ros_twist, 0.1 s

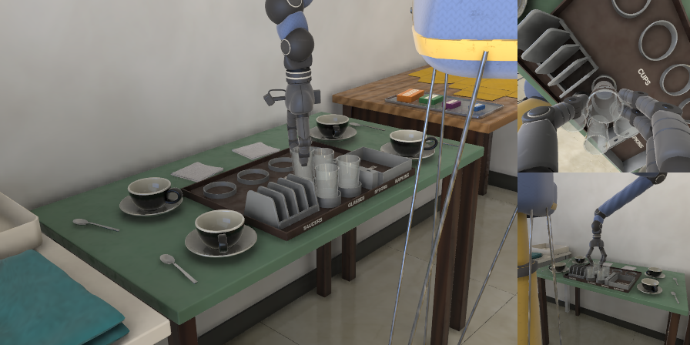R 442 -400 118, -2 -1 -100, 33 -94 0, 48, tips 0 -36 176, 15 34 178, -15 36 178. Base. Camera 143 954 618, 27 -89 -37, -96 -27 -5

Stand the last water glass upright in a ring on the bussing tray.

twist: {linear: {x: 0.000, y: 0.000, z: 0.000}, angular: {x: 0.00, y: 0.00, z: 0.00}}
gripper: {position: 0.033}
thumb: {thumb_x: 0.000, thumb_y: 0.000, thumb_z: 0.000}
index: {index_x: 0.000, index_y: 0.000, index_z: 0.000}
middle: {middle_x: 0.000, middle_y: 0.000, middle_z: 0.000}
cmd_vel: {linear: {x: 0.000, y: 0.000}, angular: {z: 0.00}}
